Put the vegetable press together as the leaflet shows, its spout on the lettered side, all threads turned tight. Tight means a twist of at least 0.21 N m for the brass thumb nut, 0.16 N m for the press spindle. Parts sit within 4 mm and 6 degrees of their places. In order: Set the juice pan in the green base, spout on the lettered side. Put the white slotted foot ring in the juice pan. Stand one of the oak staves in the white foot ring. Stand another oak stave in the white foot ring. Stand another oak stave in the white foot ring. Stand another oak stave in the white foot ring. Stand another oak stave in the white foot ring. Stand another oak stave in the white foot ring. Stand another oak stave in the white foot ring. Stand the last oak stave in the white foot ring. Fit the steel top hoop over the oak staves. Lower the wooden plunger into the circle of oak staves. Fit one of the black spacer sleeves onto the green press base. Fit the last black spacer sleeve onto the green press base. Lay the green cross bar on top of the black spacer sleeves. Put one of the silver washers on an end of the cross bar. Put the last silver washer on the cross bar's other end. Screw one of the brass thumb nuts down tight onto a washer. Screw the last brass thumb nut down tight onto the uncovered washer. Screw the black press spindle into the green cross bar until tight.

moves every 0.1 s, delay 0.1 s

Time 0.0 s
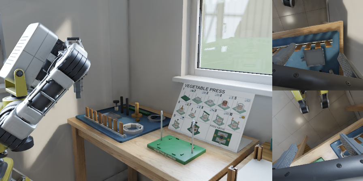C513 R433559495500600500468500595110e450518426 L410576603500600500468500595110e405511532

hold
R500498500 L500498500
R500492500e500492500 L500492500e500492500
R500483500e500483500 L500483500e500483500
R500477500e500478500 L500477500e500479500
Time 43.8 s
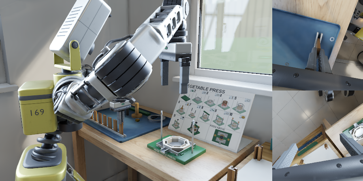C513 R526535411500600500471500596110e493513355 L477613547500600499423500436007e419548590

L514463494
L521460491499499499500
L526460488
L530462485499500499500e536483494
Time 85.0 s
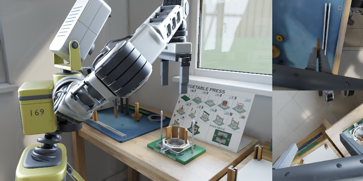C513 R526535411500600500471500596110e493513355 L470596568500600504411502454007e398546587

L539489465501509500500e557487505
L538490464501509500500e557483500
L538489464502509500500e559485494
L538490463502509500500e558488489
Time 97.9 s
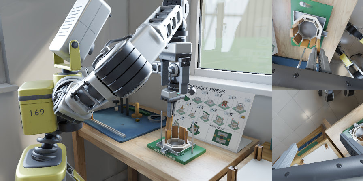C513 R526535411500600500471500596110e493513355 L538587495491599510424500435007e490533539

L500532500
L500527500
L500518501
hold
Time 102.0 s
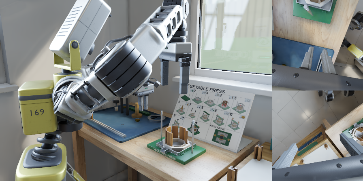C513 R526535411500600500471500596110e493513355 L506589533501600499424501435022e455536581

L465500540
L465501539
L465502539
L464502539
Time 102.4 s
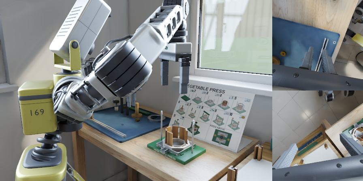C513 R526535411500600500471500596110e493513355 L490590551501600499424500435022e431539589

L464502538
L464503538501501501500
L463504537
L463505537
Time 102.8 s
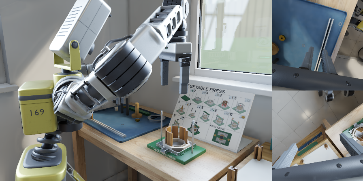C513 R526535411500600500471500596110e493513355 L473591567501600500424500435022e407544589

L463505537e455513484
L462505536
L463506535
L462507536
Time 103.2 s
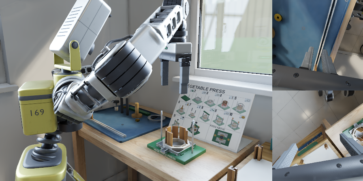C513 R526535411500600500471500596110e493513355 L456593583501600499424500435022e387550582

L461507535e470508480
L461508535e475509481
L462509534e480507483
L464509532
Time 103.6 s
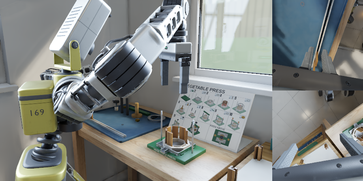C513 R526535411500600500471500596110e493513355 L438597598501600499424500435022e373553573

L466510530
L471511525
L479512518
L489515509e498505497
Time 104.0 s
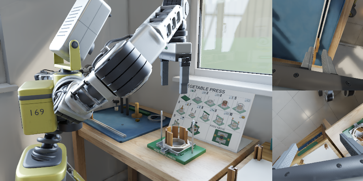C513 R526535411500600500471500596110e493513355 L424601610501600499424500435022e367554567

L496517503
L500511501500501500500
hold
hold
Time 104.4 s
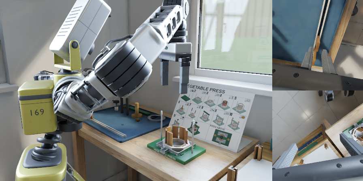C513 R526535411500600500471500596110e493513355 L422607612500600499423500436022e367555566

hold
L501511499500499500500
L501520499
L501519499500499500500
L500513500
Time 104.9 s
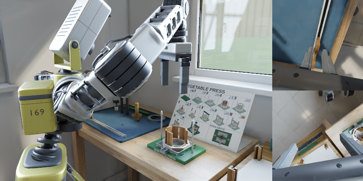C513 R526535411500600500471500596110e493513355 L423611611500600499424500435022e367555566

L500506500
L500502500
hold
hold
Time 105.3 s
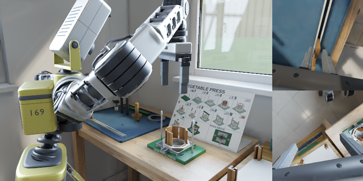C513 R526535411500600500471500596110e493513355 L423615611500600499424500435022e367555566

L500500500500500500478
hold
hold
hold
L500498500
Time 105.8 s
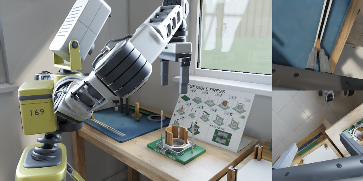C513 R526535411500600500471500596110e493513355 L423615611500600499424500435007e367555566

L500489500e499501499
L501480499e500500500
L505479495500499500500e501500501
L510483490500498501500
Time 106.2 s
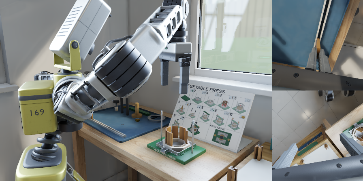C513 R526535411500600500471500596110e493513355 L423610611501600500424500435007e367555566

L519486483500497501500
L527487476500495501500
L533488471500494501500e514499513
L537488467500494501500e518499516
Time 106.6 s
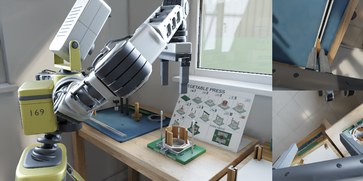C513 R526535411500600500471500596110e493513355 L431603604499600500428500431007e369554568

L538489465500493501500e524496519
L537490465500493501500
L537490465500493501500
L538491465500493501500
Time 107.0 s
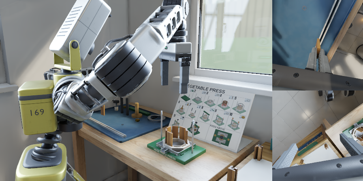C513 R526535411500600500471500596110e493513355 L448598589497600501435499424007e379552577

L538491464500493501500
L537491464500493501500
L537492464500493501500
L537492464500493500500
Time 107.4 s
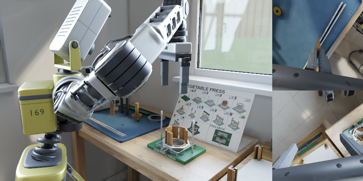C513 R526535411500600500471500596110e493513355 L465594574495600501443498418007e397547586

L537492464500493500500
L537492464500493501500e555485502
L537493463500493501500e556483497
L537493463500493501500
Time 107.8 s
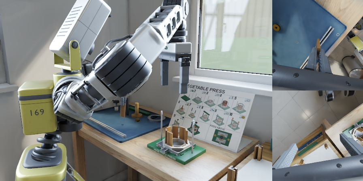C513 R526535411500600500471500596110e493513355 L482591558493600501452497412007e421541590

L537493463500493501500
L537493463501493500500
L536494463501493500500
L536494463500493500500e546489475
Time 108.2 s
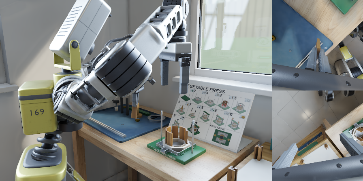C513 R526535411500600500471500596110e493513355 L499588542491600501462498407007e446535585

L536494463500493501500
L536494462501493501500
L536496462501493500500
L536496462501493500500
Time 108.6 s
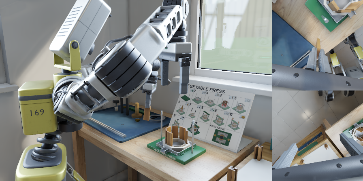C513 R526535411500600500471500596110e493513355 L515585525489599501473498404007e467531572

L535497462500494500500
L535498462500494501500
L535499462501493501500
L534500463501493500500
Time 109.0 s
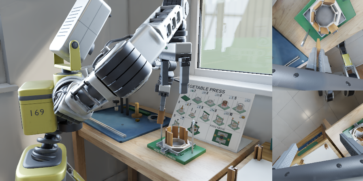C513 R526535411500600500471500596110e493513355 L531584509487599501483498402007e483531554

L530503468501494500500
L524506475501496500500
L516513484501497500500
L509519492
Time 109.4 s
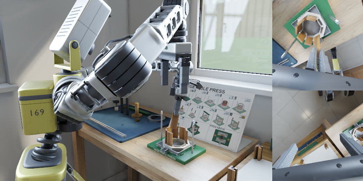C513 R526535411500600500471500596110e493513355 L545585494486599501492500400007e492533533

L504527498
L501532500
L500530501
L500523501
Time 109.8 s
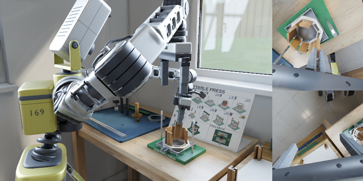C513 R526535411500600500471500596110e493513355 L547596492486599501493500400007e494539530

L500512501
L500504500
hold
hold
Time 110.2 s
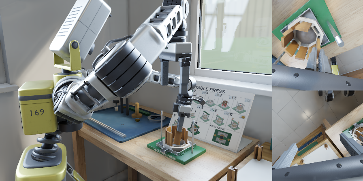C513 R526535411500600500471500596110e493513355 L547602492486599501493500400007e494542530

L501503500500500499500
L502507499499499498500
L501508500
L501506500
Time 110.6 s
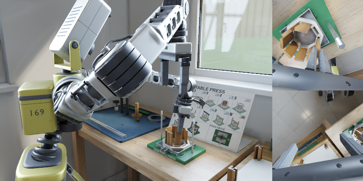C513 R526535411500600500471500596110e493513355 L547604492488599501494500400007e494543530

L501503500
L501502500
L500503500500500497500
L498503500500500495500
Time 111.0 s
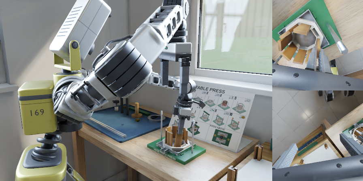C513 R526535411500600500471500596110e493513355 L548606492488599500494500400007e494544530

L496503501500500493500
L495504500499500492500
L496505500499500494500
L497505500499500496500
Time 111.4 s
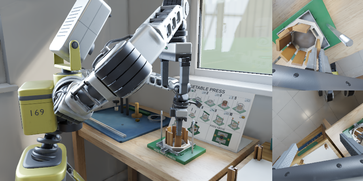C513 R526535411500600500471500596110e493513355 L546608492498600500494500400007e492543537

L498503500
hold
hold
L500500500500500500515
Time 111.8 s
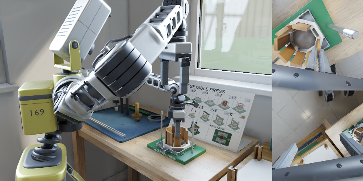C513 R526535411500600500471500596110e493513355 L545609492502600499494499400007e491543540

hold
hold
hold
L500498500
L500487501e500490500
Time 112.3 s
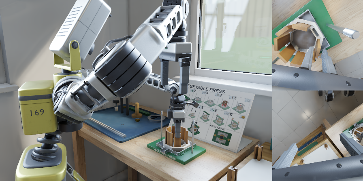C513 R526535411500600500471500596110e493513355 L545609492502600499494499400022e491543540

L499474502
L493466508501502500500
L486464516501503500500
L478468525500504500500
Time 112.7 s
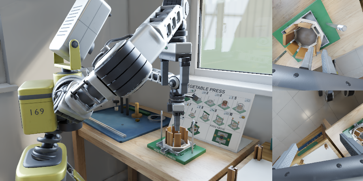C513 R526536411500600500471500596110e493513355 L544599493502600500493500400022e490537542

L471474532500505501500
L468480537500506501500
L466485538500507501500
L465489539500507501500
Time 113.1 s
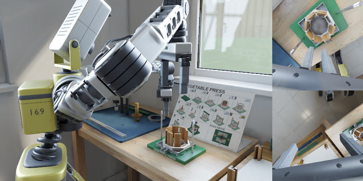C513 R526536411500600500471500596110e493513355 L532587507502600500485500401022e480530558

L465492539500506501500
L464495539500506501500
L464497539500507501500e458501531
L464498539500507501500
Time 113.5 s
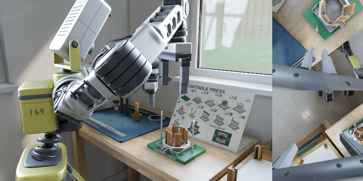C513 R526535411500600500471500596110e493513355 L516583523502600499476500403022e464530574

L464499539501507501500
L464500540501507501500
L463501539500507501500
L463502539500507501500
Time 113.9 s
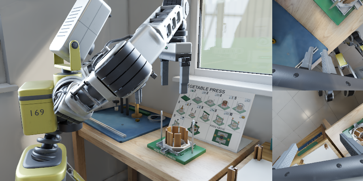C513 R526535411500600500471500596110e493513355 L500582540502600500465500406022e443532586

L463503539500507500500
L464504538500506500500
L464504538501506501500
L463505538501507501500
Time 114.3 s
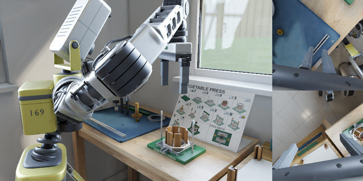C513 R526535411500600500471500596110e493513355 L483583557502600499456500410022e418540590

L463505538500507501500
L463506537500507501500
L463507537501506501500e458519485
L463507537501506501500e462518484
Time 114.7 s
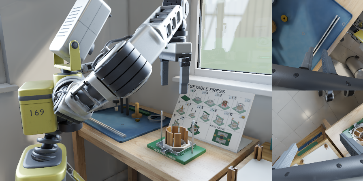C513 R526535411500600500471500596110e493513355 L466586574501600499447500415022e396547586

L464508537500507500500e464512482
L463509537500507500500e466502481
L463509537501507500500e469491481
L463509537501507501500e475490483
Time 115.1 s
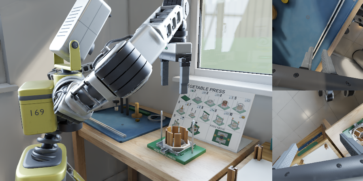C513 R526536411500600500471500596110e493513355 L449589590501600499438500421022e380552578

L463509536501506501500
L463511536500506500500
L463513536500507500500
L464514534501507501500e492503492
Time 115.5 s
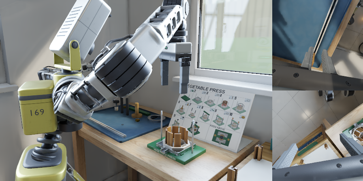C513 R526535411500600500471500596110e493513355 L432594606501600499431500428022e370550570

L466515532501506500500e494504494
L471516527500505500500e496502496
L478516520501504501500
L488517512
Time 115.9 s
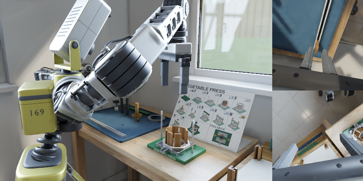C513 R526536411500600500471500596110e493513355 L417600619501600499425500434022e367551567

L495517505500501500500
L499510501
hold
hold
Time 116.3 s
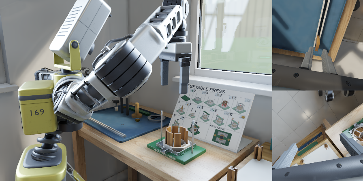C513 R526535411500600500471500596110e493513355 L413607622500600499423500436022e367551567

L500500500
L500502500
L501511500500499500500
L501520499
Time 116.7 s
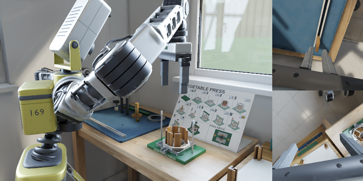C513 R526535411500600500471500596110e493513355 L413607622500600500423500436022e367551567

L501519499500499500500e501505500
L500513500e501506500
L500507501
hold
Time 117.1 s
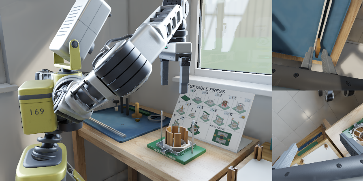C513 R526535411500600500471500596110e493513355 L414614622500600500424500435022e368553567

hold
hold
L500500499500500500478
hold
hold
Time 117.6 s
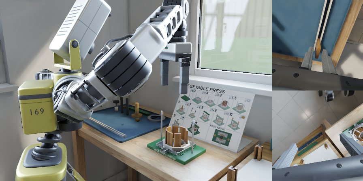C513 R526535411500600500471500596110e493513355 L414615622500600500424500435015e368553567

hold
L500494500
L500483500
L503477498500501500500
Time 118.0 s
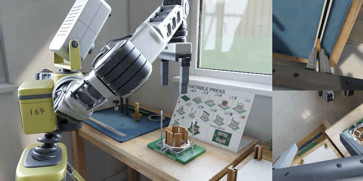C513 R526535411500600500471500596110e493513355 L414614622500600500424500435007e368552567

L507479493500503500500
L515480487500505500500
L523480479500507501500e503501503
L530479472499509501500
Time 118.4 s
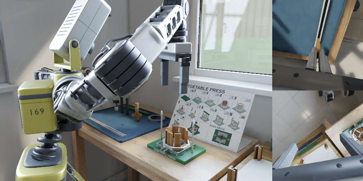C513 R526535411500600500471500596110e493513355 L417605619500600500421500438007e367550567

L534479469499511500500
L536479466499512500500
L537480465499512500500e517500514
L537481465499512501500
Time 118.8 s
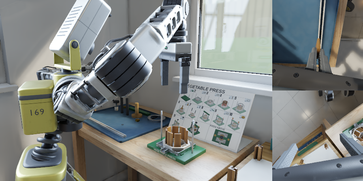C513 R526535411500600500471500596110e493513355 L432595606499600500413499452007e370549570

L537481466499512500500
L537482465498512500500
L538482465498512500500
L538483465499512500500
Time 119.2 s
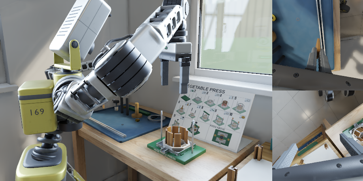C513 R526535411500600500471500596110e493513355 L449587591498600498405498469007e381548578

L538484465499512500500
L538484465499512500500
L538484465499512500500
L538485464499513500500
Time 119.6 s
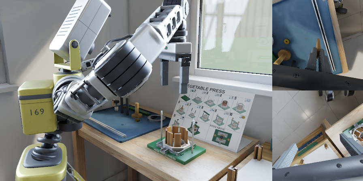C513 R526535411500600500471500596110e493513355 L466579575497600498401497487007e399545587

L538486464499513500500
L538487464499512500500
L539487464498512500500e554486495
L539488464498513500500
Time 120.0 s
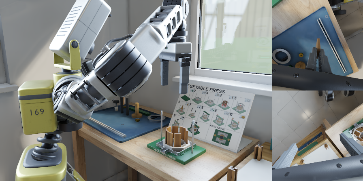C513 R526535411500600500471500596110e493513355 L484573560496600497400496506007e424541590

L539489464499513500500
L539491464499512500500
L539491464499512499500e544482479
L539492463499513499500e541480475
